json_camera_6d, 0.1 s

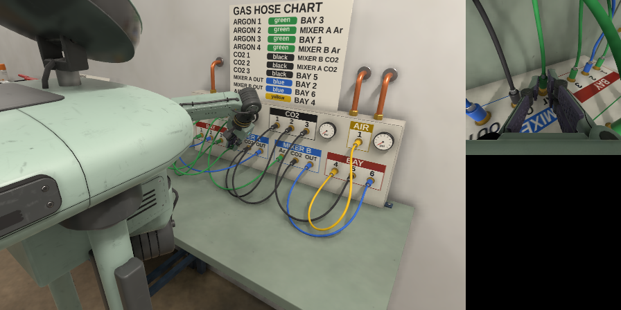R 1 -40 1115, -21 54 82, -71 -66 25, 15. Base. Camera 519, -1 -91 -41
{"arm": {"position": [0.001, -0.040, 1.115], "rotation": [-0.671, 0.531, -0.517, -0.712, -0.656, 0.250], "gripper": 0.015}, "base": [0.000, 0.000, 0.000]}

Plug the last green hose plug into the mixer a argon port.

{"arm": {"position": [0.005, -0.042, 1.120], "rotation": [-0.675, 0.538, -0.505, -0.712, -0.655, 0.254], "gripper": 0.000}, "base": [0.000, 0.000, 0.000]}
